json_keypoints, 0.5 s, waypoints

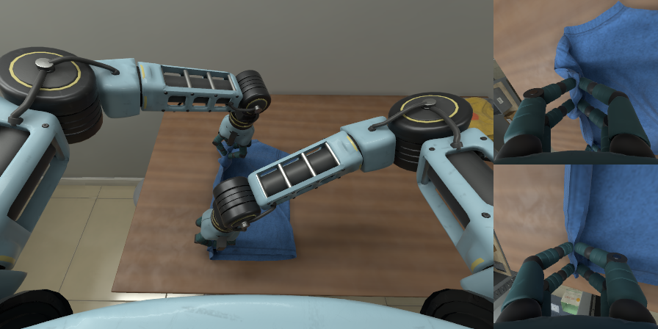R 271 83 44, 0 30 -95, 1 -95 -30, 0, tips 19 -10 129, 19 6 128, -19 8 129, -19 -8 129. L 503 48 90, 8 26 -96, -33 -90 -27, 0, tips 19 10 129, 19 -7 128, -19 -7 128, -19 9 128. Base. Head 0 57. Camera 124 0 604, 54 0 -84, 0 -100 0
{"right": {"points": [270.9, 47.0, 158.0, 270.6, 92.4, 46.5, 270.9, 73.3, 40.5], "thumb": [18.6, -10.0, 129.2], "index": [18.6, 6.0, 128.1], "middle": [-18.6, 7.7, 128.6], "ring": [-18.6, -8.5, 129.1]}, "left": {"points": [493.0, 17.1, 205.5, 499.6, 38.9, 87.3, 506.2, 57.0, 92.7], "thumb": [19.1, 9.6, 128.6], "index": [18.6, -6.7, 128.0], "middle": [-18.6, -7.3, 128.3], "ring": [-18.6, 8.8, 128.5]}, "base": [0.0, 0.0, 0.000], "head": [-0.001, 1.001]}

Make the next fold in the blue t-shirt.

{"right": {"points": [271.2, 21.8, 144.1, 270.8, 79.7, 38.6, 271.0, 61.5, 30.4], "thumb": [18.6, 13.2, 116.0], "index": [18.6, -25.6, 105.3], "middle": [-18.6, -25.0, 104.7], "ring": [-18.6, 24.7, 105.0]}, "left": {"points": [489.6, -31.4, 171.7, 497.1, 3.8, 56.8, 507.9, 19.1, 63.9], "thumb": [18.7, -12.1, 116.6], "index": [18.6, 23.5, 105.9], "middle": [-18.6, 24.5, 105.3], "ring": [-18.6, -23.2, 105.5]}, "head": [-0.002, 1.002]}
